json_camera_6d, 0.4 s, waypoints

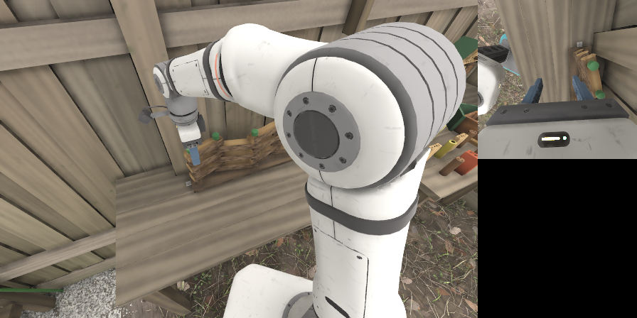R -133 -20 588, 0 67 75, -37 -69 62, 60. Base. Head 16 48. Camera 713, 0 -67 -74
{"arm": {"position": [-0.133, -0.020, 0.588], "rotation": [-0.930, 0.273, -0.244, -0.366, -0.694, 0.619], "gripper": 0.060}, "base": [0.000, 0.000, 0.000], "head": [0.276, 0.838]}

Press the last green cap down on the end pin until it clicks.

{"arm": {"position": [-0.125, -0.006, 0.575], "rotation": [-0.930, 0.274, -0.243, -0.367, -0.690, 0.624], "gripper": 0.060}, "base": [0.000, 0.000, 0.000], "head": [0.274, 0.838]}
